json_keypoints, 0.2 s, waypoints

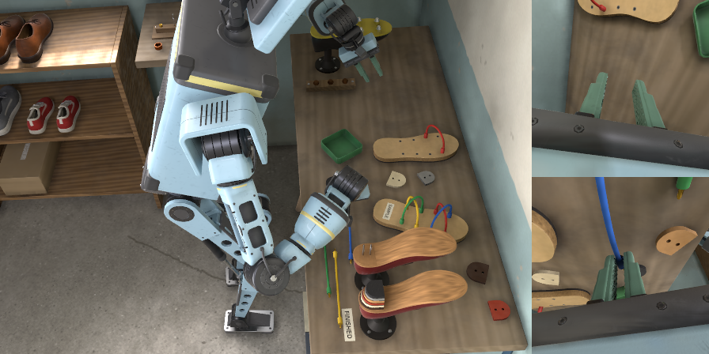R 347 -165 53, 1 44 -90, -99 -10 -6, 10. L 465 200 199, 47 -16 -87, -88 -1 -47, 33. Base. Camera 191 -1247 1440, -4 65 -76, 100 -2 -7
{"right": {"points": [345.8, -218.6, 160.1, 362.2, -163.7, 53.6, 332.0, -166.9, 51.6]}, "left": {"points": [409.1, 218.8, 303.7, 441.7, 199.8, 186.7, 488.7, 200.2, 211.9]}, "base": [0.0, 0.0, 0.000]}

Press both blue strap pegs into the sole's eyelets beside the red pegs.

{"right": {"points": [345.8, -221.4, 216.0, 357.1, -167.5, 108.9, 337.6, -173.0, 106.0]}, "left": {"points": [409.4, 218.7, 303.7, 442.0, 199.7, 186.7, 489.0, 200.1, 211.8]}, "base": [-0.1, -0.2, 0.000]}
